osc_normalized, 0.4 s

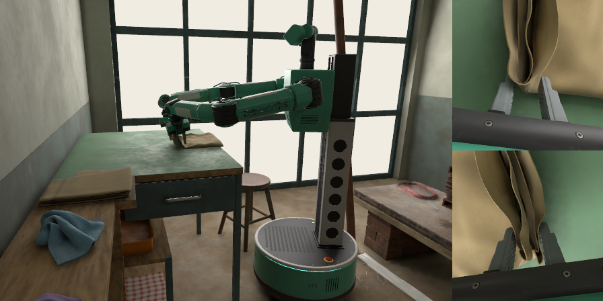R 754 -45 836, -28 24 -93, 92 35 -19, 30. L 689 82 838, -5 -39 -92, -92 -34 20, 30. Base. Camera 331 1747 1225, 7 -97 -25, -100 -8 1

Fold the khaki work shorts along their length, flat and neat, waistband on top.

[0.007, 0.009, 0.009, 0.028, -0.048, 0.002, 0.46, 0.011, 0.000, 0.007, 0.021, -0.054, 0.000, 0.45, 0.000, 0.000, 0.000]
